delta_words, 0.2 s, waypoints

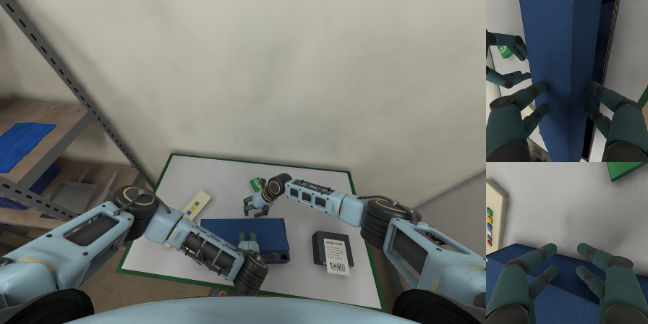R 36 750 301, -42 90 -6, 91 42 1, 26, tips 19 -21 131, 19 21 131, -19 21 131, -19 -21 131. L 16 697 146, -1 89 46, 1 46 -89, 54, tips 19 34 131, 19 -35 131, -19 -35 131, -19 35 131. Base. Head 0 53. Camera 817, 0 80 60, 100 0 0

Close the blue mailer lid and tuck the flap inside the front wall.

R away 1 close 1t500500500i500500500m500501500r500500500 L down 14 near 14 tipnear 12 close 15t500494499i500511498m500511499r500492499 B500500500 E500499
